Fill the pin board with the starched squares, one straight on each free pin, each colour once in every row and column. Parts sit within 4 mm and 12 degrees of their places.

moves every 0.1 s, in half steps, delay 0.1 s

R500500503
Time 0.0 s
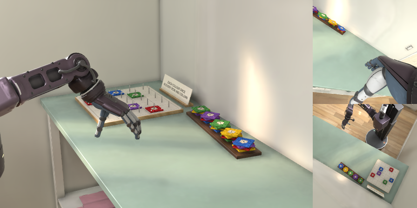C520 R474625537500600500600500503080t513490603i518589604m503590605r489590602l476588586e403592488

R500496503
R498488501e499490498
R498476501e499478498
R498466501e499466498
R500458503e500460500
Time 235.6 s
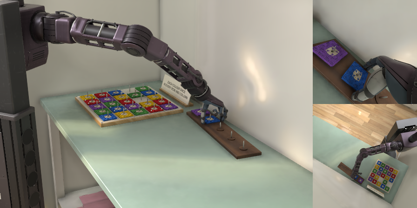C520 R551676683500600500592500539063t513502604i520578605m506578605r492534556l482533550e482591650

Rt500505500i500495500m500495500
Rt500505500i500495500m500495500
Rt500501500i500495500m500495500
Rt500504500i500499500m500499500
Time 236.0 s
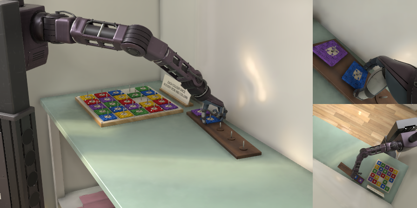C520 R551676683500600500592500539055t512505604i520573605m506573605r492534556l482533550e482591650

Rt501508500i500498500m500498500r500500498l500500498
Ri500499500
Ri500497500m499497500r500500497
Rl500500498
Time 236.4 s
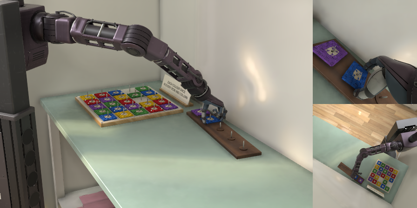C520 R551676683500600500592500539055t513506604i520573605m505573605r492534553l482533548e482591650

hold
Rt500507500r500500498l500500498
R497494502
R497488502
R496482501m500497499r500501498l500501499
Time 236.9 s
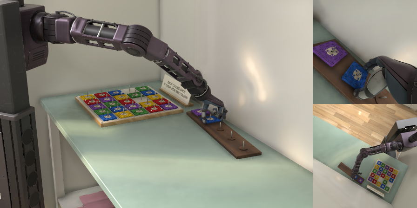C520 R551675683500600500592500539054t512506604i520573605m505573605r492534551l482533546e482591649

R496476501
R497468502
R497464502
R490464507500496500500
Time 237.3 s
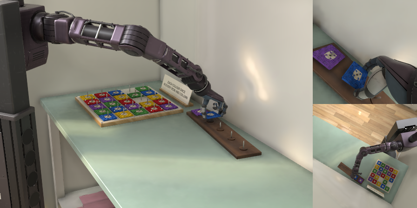C520 R551669683500600500592500539054t512506604i520573605m505573605r492535549l482534545e480590645

R482468515500490500500
R469472529500482500500
R459474539500474500500
R450480547500466500500
